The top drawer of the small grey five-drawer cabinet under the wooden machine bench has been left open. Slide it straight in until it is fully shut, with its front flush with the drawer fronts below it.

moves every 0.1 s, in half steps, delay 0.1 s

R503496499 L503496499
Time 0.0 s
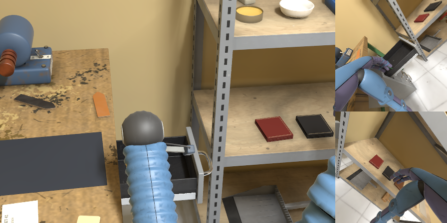C533 R621714574500600500485500599116t515473639i523611642m506611642r489611637e748677539 L486709505500600500514500401116t515527639i523389642m506389642r489389637e513714378

L513500504502498501500
L532504512503494503500
L556512522505490504500
L579520534506486506500
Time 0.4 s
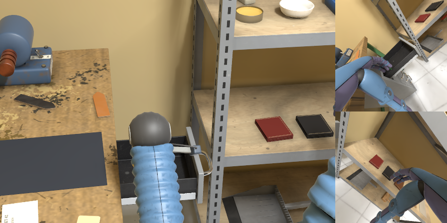C533 R621714574500600500485500599116t515473639i523611642m506611642r489611637e748677539 L490710507499600501517501402116t515527639i523389642m506389642r489389637e515715378

L593528543508484507500
L600530547508482507500e575552535
L600532549510480507500
L599534551510480507500
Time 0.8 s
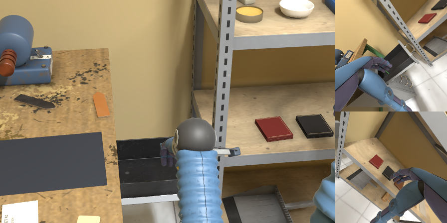C533 R622714574500600500485500599116t515473639i523611642m506611642r489611637e748677539 L508717517494600506529507405116t515527639i523389642m506389642r489388637e526723383

L597536552510480507500
L594538555510478507500
L590542559510476509500
L589542562511476510500e581528541
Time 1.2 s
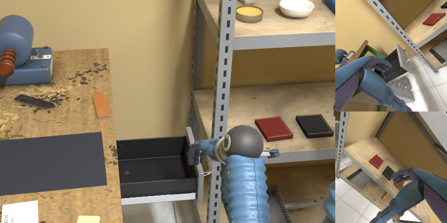C533 R622714574500600500485500599116t515473639i523611642m506611642r489611637e748677539 L528725529487598512543516411116t515527639i523389642m506389642r489388637e547734392

L587544564511476510500e548518539
L580546566513474511500e513510544
L574550570515470511500e501506555
L564550575515468513500e499504567
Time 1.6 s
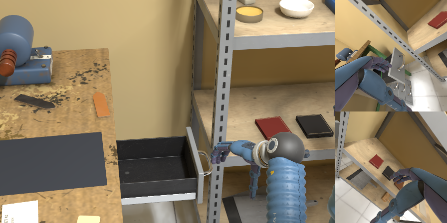C533 R622714574500600500485500599116t515473639i523611642m506611642r489611637e748677539 L545735543477596516558527423116t515527639i523389642m506389642r489388637e559738401

L552550573515468513500e494502578
L534548570515468511500e497502581
L513542563517468512500e496500578
L496536559517466512500e496496577
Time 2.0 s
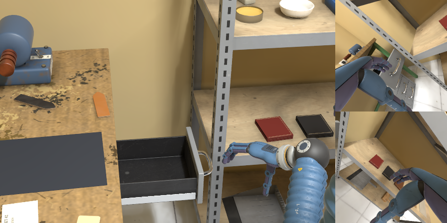C533 R622714574500600500485500599116t515473639i523611642m506611642r489611637e748677539 L553746559464591520571541442116t515527639i523389642m506389642r489388637e558739416

L473530550515466513500e499496569
L455524540515468513500e482490563
L449516528511474510500e470488549
L450506518508482507500e476490534
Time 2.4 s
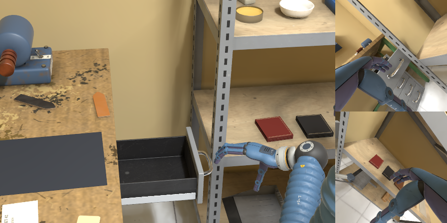C533 R622714574500600500485500599116t515473639i523611642m506611642r489611637e748677539 L546753569450585519577553465116t515527639i523389642m506389642r489388637e557738431

L468502509505488504500
hold
L498496499
hold
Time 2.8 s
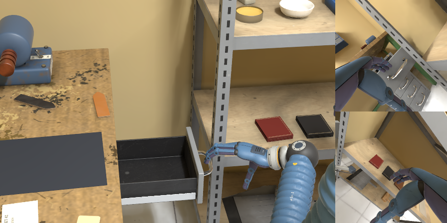C533 R622714574500600500485500599116t515473639i523611642m506611642r489611637e748677539 L540753570447583518578556473116t515527639i523389642m506389642r489388637e554737435

hold
hold
hold
L501494498
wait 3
L484496497
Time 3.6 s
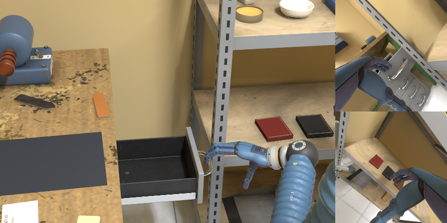C533 R622714574500600500485500599116t515473639i523611642m506611642r489611637e748677539 L540753570447583518578556473116t515527639i523389642m506389642r489388637e554737435

L468496494
L446496491
L432496489e459490485
L418500486e451488482
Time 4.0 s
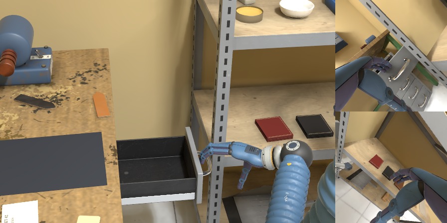C533 R622714574500600500485500599116t515473639i523611642m506611642r489611637e748677539 L535753570447583518578556472116t515527639i523389642m506389642r491392638e551736434

L414500485r498495499e452488480
L414498485e454488479
L414498487r498495499e454486481
L414496487r498495500e456484481
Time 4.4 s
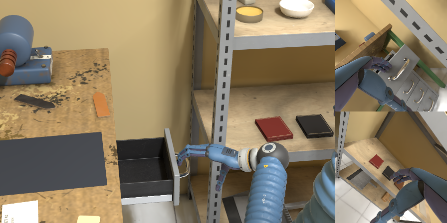C533 R622714574500600500485500599116t515473639i523611642m506611642r489611637e748677539 L518753567447583518578556472116t515527639i523389642m506389642r491390637e541734429

L414498485r498494500e457484482
L414498485e457484482
R501498498 L414498485r498494499e457482482
L414496487e459482485
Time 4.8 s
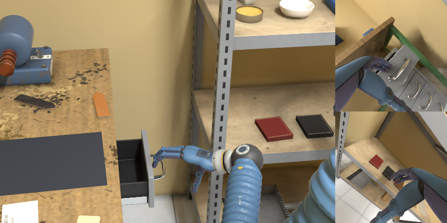C533 R622714574500600500485500599116t515473639i523611642m506611642r489611637e748677539 L501753564447583518578556472116t515527639i523389642m506389642r490389638e531730425

L414496487e459480485
L416496486e461482485
L418496486e463482486
L426496487r498495498e468482490
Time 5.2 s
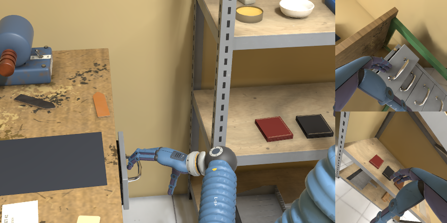C533 R621714574500600500485500599116t515473639i523611642m506611642r489611637e748677539 L484753562447583518578556472116t515527639i523389642m506389642r490389638e523726421

L435496487e471484491
L447496489
L454496492
L466494493
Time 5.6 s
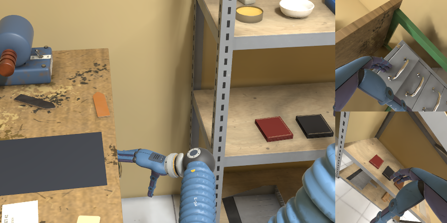C533 R621714574500600500485500599116t515473639i523611642m506611642r489611637e748677539 L470753560447583518578556472116t515527639i523389642m506389642r489387637e517723419

L477496495r501503501
L482498496
L488500498501500498500
L492500498r497495500
